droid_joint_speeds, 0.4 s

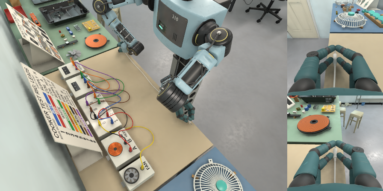R joints 67 45 -147 126 42 -111 -69, 165 -401 44, 4 -87 -49, -100 -4 0, 0, tips 18 -4 131, 19 8 131, -19 11 132, -19 -12 132. L joints 67 13 -146 117 -106 108 128, 154 300 47, 0 90 -43, 100 0 0, 0, tips 19 7 130, 19 -6 130, -19 -12 131, -19 11 132. Torso joints 785. Base. Camera 663 572 912, -36 -48 -80, -83 55 4

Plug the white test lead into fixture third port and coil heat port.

[0.04, 0.08, 0.02, 0.12, -0.01, -0.08, -0.02, 1.00, 0.000, 0.000, 0.000, 0.000, 0.000, 0.000, 0.000, 0.000, 0.000, 0.000, 0.000, 0.000, 0.06, 0.03, 0.03, 0.11, 0.05, 0.05, 0.04, 1.00, 0.000, 0.000, 0.000, 0.000, 0.000, 0.000, 0.000, 0.000, 0.000, 0.000, 0.000, 0.000, 0.000, 0.000, 0.000, 0.000]
